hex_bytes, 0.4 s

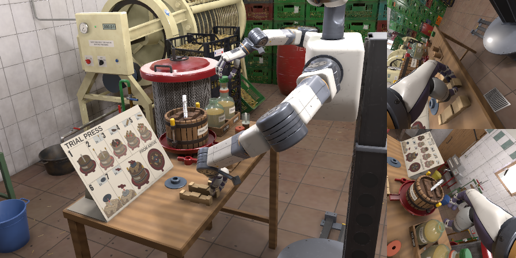R 118 443 1697, -32 94 11, -92 -28 -29, 32, tips 15 23 125, 24 70 125, 7 70 125, -10 40 66, -22 39 59. L 30 722 1163, -26 94 23, -56 5 -83, 19, tips 15 -31 123, 24 -66 125, 6 -66 124, -10 -41 57, -21 -41 52. Base. Camera 1530, -2 38 92, 100 7 0

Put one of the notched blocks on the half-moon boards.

800800800800800800A968008008008008008008008008008008008008008008006276F35F3800800800F4A7FD7EC7F97FF80C7F87F6810801800800800800800800800800800
